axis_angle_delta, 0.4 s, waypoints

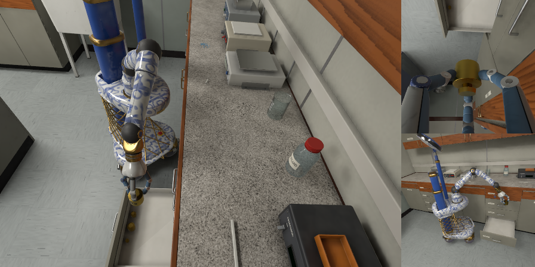R 594 -371 600, 38 -34 -86, 90 36 26, 45, tips 0 -33 146, 26 15 146, -24 14 146. Camera 987 -502 1402, -42 51 -75, 71 70 8

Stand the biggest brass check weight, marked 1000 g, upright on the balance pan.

position: 0.2 3.8 10.2; rotation: 0.00 0.01 1.00 16.5; gripper: 3.0; thumb: 0.0 2.7 -1.1; index: -3.5 -2.0 -2.3; middle: 3.3 -1.7 -2.2
